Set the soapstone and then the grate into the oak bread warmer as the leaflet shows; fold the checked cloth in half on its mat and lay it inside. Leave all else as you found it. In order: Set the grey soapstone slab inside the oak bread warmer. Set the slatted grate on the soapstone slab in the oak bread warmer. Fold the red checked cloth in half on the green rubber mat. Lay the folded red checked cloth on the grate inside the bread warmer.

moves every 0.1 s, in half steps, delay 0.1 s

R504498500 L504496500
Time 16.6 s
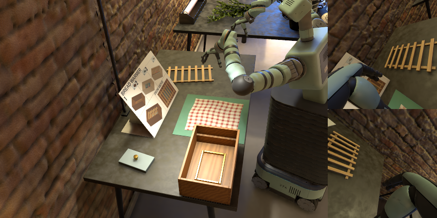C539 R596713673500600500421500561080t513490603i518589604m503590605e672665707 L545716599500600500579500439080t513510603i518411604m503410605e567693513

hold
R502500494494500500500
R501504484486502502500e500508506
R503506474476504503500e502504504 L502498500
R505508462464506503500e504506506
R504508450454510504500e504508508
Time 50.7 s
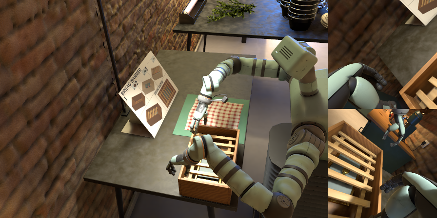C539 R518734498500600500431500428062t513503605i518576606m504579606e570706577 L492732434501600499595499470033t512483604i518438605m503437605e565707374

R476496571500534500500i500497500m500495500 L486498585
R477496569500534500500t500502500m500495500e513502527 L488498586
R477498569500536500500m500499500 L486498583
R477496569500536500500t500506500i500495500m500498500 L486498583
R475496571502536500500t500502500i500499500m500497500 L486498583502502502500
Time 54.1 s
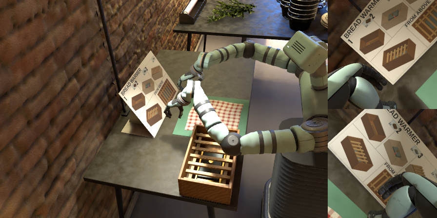C539 R511734571500600500405500532034t513516604i517563605m504562605e594699601 L494734520499600500595500468034t512484604i518437605m503437605e547714449

B462460501
B466465500
B474473500
B483482500
B492492500
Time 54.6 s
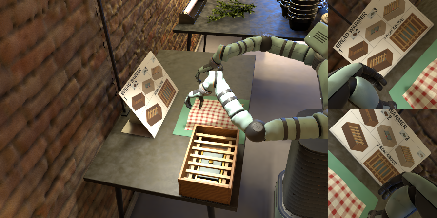C539 R534734584500600499405500532034t513516604i517563605m504562605e618700614 L517733533499600499595501468034t512484604i518437605m503437605e571714463

hold
hold
hold
hold
hold
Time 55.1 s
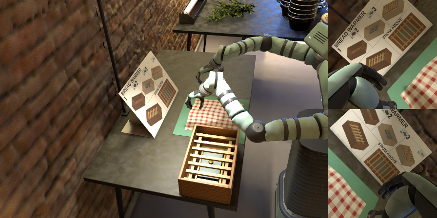C539 R533735584501600500405501532034t513516604i517563605m504562605e620700616 L517735533500600500595500468034t512484604i518437605m503437605e574715464

hold
hold
hold
hold
R498512502 L498512502
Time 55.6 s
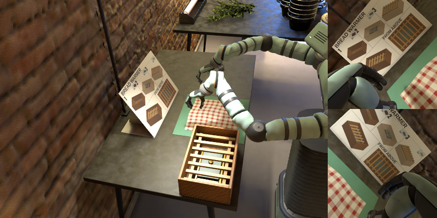C539 R534735584501600500405501532034t513516604i517563605m504562605e620700616 L517734533500600500595500468034t512484604i518437605m503437605e574714464

R492530506 L490530505
R483552509 L482554509
R475570511 L475570511
R473576511 L473576513
R477572511 L473572511
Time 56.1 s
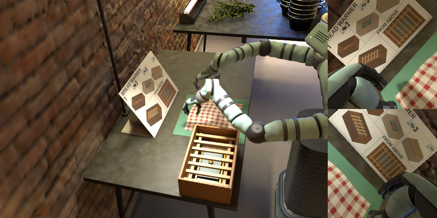C539 R529748587501600500405501532034t513516604i517563605m504562605e619706614 L512748536500600499595500468034t512484604i518437605m503437605e575720467

R483554509 L482554507
R490534505 L490534503502502500500
R498514500 L496514502
hold
L504496498
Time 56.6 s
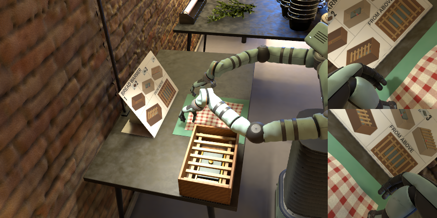C539 R525760588501600500405501532034t513516604i517563605m504562605e617714610 L507760537500600500595500467034t512484604i518437605m503438605e576724471

R502496500
hold
hold
R500506502 L500506502
R496516504502502502500 L498516504
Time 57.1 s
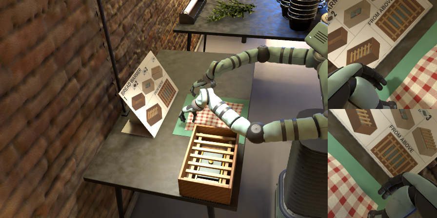C539 R525760588500600500405500532034t513516604i517563605m504562605e617714610 L507760537500600500595500468034t512484604i518437605m503438605e576725471

R494524506 L496524504
R494526506 L496526504498500502500
R498524504 L500524504
R502518502 L502518500
R504508500
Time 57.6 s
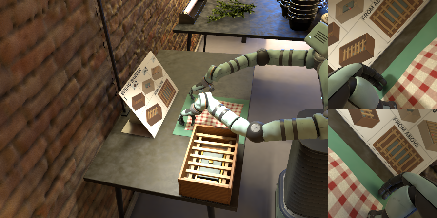C539 R523767590500600500406500533034t513516604i517563605m504562605e616717608 L506767539500600499595500468034t512484604i518437605m503438605e577727475

hold
hold
L504498498
hold
R502500498 L504500498
L504502498
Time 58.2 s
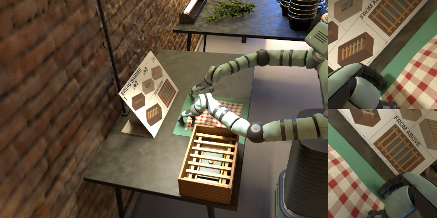C539 R523768590500600500405500533033t513516604i517563605m504562605e616718608 L506768539500600499595500468034t512484604i518437605m503438605e577727475

R504502498 L502504500
Rt500502500i500498500m500498500 L502504500t500498500i500502500m500503500
R504502500t501502500i500499500m500499500 L506504498t501498500i500501500m500501500
R506502498t501506500i500496500m500498500 L506504496t501494499i500503500m500502499
R508502498t501503500m500496500 L506504496t501497501i500503501m500504500
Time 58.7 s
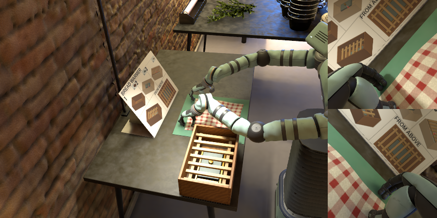C539 R523768590500600500405500533030t512518604i517562605m504561605e616718608 L506769539500600499595500468030t512482604i518438605m503439605e577728475

R508502498t500503500i500496500 L508504496t501497500m500505500
R508502496t500502500i500497500m500496500 L508504496t501498501i500504501
R508502496t500502500i500497500m500496500 L508504496t501497500i500506499m500505500
R508502496t500501501i500497500m500496500 L510504497i500508499m500505500
R508502498t500503501i500494500m500496500 L510504495t501497500i500509499m500505500
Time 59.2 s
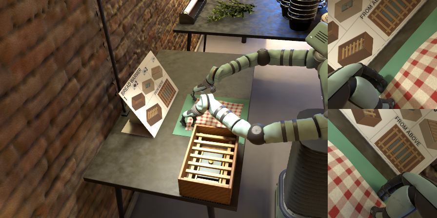C539 R525768589500600500406499533019t512524603i517558605m504556605e617719609 L508768538499600500595501468022t512477604i518439606m503445605e577729472

R510504497t501501501i500490500m499495500 L510504495m500505500
R510504497t500501501i500495500 L510504497t501499501i500507500m500505500
R508504498t500501501i500494500m500495500 L510504497t500498501i500509499m500505500
R510504497t500503500i500492499m500495500 L510504497t500497500i500511499m500505500
Rt500504500m500495500 Lt500496500i500512498m500505500
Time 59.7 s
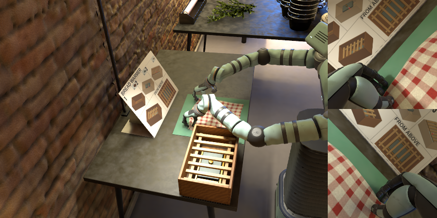C539 R526768589499600500406499533012t513528604i517555606m503551605e618718611 L509768538499600500595501468015t513474604i518440607m503452605e577730471

R506506498t500504500i500489499m500495500 L506504496t500496500i500512499m500505500
Rt500504500i500489498m500495500 Lt500496500i500512498m500505500
Rt500504500i500488498m500495500 Lt500496500i500512498m500506500
Rt500504500i500493498m500494500 Lt500495500i499513498
Rt500504500m500494500 Lt500495500
